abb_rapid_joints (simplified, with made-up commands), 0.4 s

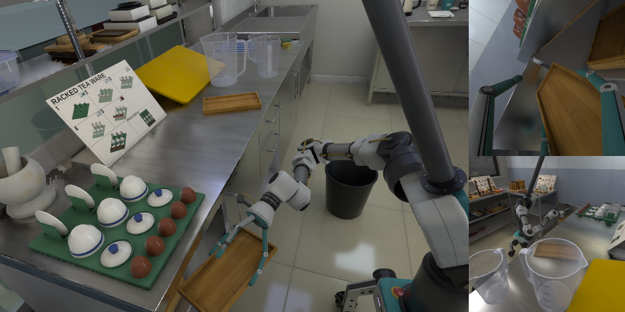R joints 80 44 -71 135 23 -38 -138, 667 116 761, 50 82 -29, -15 -25 -96, 144, tips 0 -68 204, 75 35 201, -76 36 201. Torso joints 47. Base. Camera 513 567 1475, 18 -79 -59, -98 -16 -9
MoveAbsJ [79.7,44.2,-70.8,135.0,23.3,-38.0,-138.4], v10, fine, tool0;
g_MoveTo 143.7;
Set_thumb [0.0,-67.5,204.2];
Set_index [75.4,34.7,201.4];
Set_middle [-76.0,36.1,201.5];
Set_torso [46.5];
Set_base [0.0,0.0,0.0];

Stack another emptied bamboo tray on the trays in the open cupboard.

MoveAbsJ [71.0,41.5,-68.0,133.1,12.4,-41.1,-135.4], v100, fine, tool0;
g_MoveTo 128.8;
Set_thumb [0.0,-68.1,204.2];
Set_index [48.2,27.6,205.4];
Set_middle [-49.4,28.9,205.5];
Set_base [0.1,0.1,0.0];
